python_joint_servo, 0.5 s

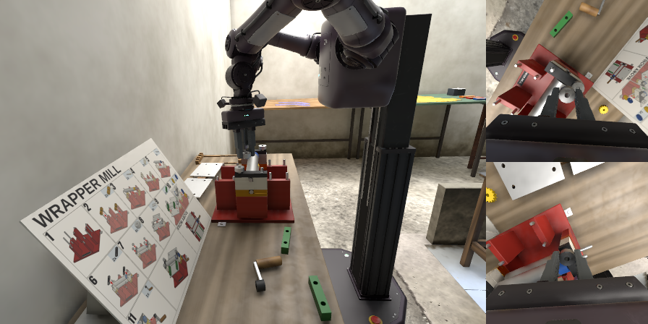R joints 109 1 -114 97 -64 16 -154, 409 55 178, 0 0 -100, -34 -94 0, 25. L joints 123 52 -127 123 -77 11 95, 391 252 211, -4 9 -100, 87 50 1, 27. Torso joints 744. Base. Camera 338 960 440, 8 -94 -34, -100 -7 -4
right.servo_j([1.898, 0.013, -1.988, 1.687, -1.121, 0.273, -2.694])
right.gripper.move(0.025)
left.servo_j([2.145, 0.904, -2.218, 2.145, -1.338, 0.189, 1.667])
left.gripper.move(0.027)
torso.move(0.744)
base.move(0.000, 0.000, 0.000)

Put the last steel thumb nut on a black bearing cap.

right.servo_j([1.893, 0.014, -1.992, 1.685, -1.116, 0.269, -2.696])
right.gripper.move(0.013)
left.servo_j([2.167, 1.027, -2.269, 2.293, -1.350, 0.117, 1.693])
left.gripper.move(0.012)
